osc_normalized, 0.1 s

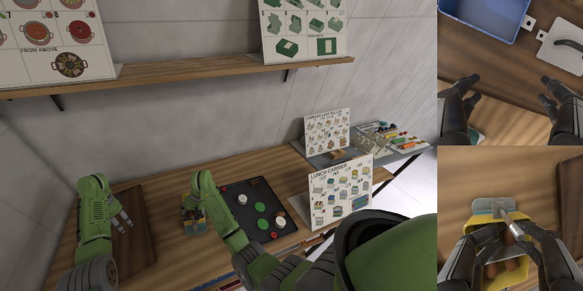R 514 -25 941, 4 27 -96, 13 95 27, 13, tips 18 -15 146, 18 15 146, -18 16 147, -18 -18 146. L 593 284 951, 0 0 -100, 86 52 0, 105, tips 18 61 147, 18 -60 147, -18 -61 147, -18 61 147. Base. Camera 115 -27 1689, 72 -25 -65, -32 -95 0

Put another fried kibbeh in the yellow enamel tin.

[0.000, 0.000, 0.000, 0.000, 0.000, 0.000, 0.99, 0.001, -0.009, 0.005, 0.000, 0.015, 0.009, 0.000, 0.019, 0.009, 0.000, -0.023, 0.010, 0.000, 0.000, 0.000, 0.000, 0.000, 0.000, -0.67, 0.000, 0.000, 0.000, 0.000, 0.000, 0.000, 0.000, 0.000, 0.000, 0.000, 0.000, 0.000, 0.000, 0.000, 0.000]
